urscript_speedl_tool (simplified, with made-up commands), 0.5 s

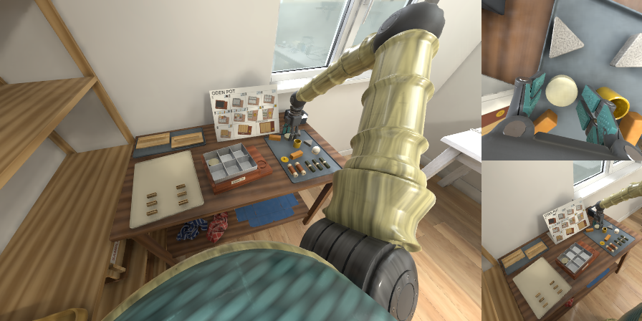R 304 617 824, 0 100 0, 31 0 -95, 69. Head -33 46. Camera 652, 0 72 70, 100 1 0

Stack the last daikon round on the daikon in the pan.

speedl(in_tool([-0.005, 0.001, -0.002, 0.00, 0.00, 0.00]), a=5)
rq_move(136)
set_head([0.00, 0.00])
